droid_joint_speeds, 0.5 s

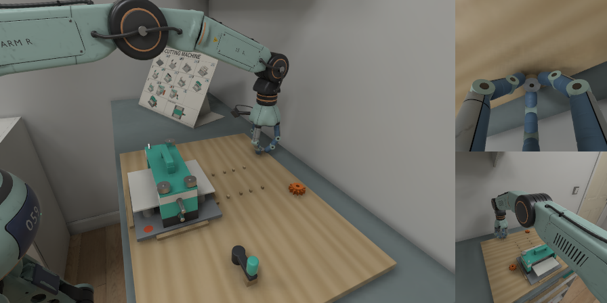R joints -5 71 35 0 69 -27, 695 62 876, 0 0 -100, 85 53 0, 21, tips 0 -18 147, 17 9 147, -16 9 147. Torso joints 313. Base. Camera 308 -504 1237, 37 79 -49, 91 -41 3

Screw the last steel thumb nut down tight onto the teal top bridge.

[0.00, -0.22, 0.35, 0.00, -0.12, -0.19, 0.97, 0.000, 0.008, -0.003, -0.008, -0.004, -0.005, 0.008, -0.005, -0.003, 0.000, 0.000, 0.000, 0.000]
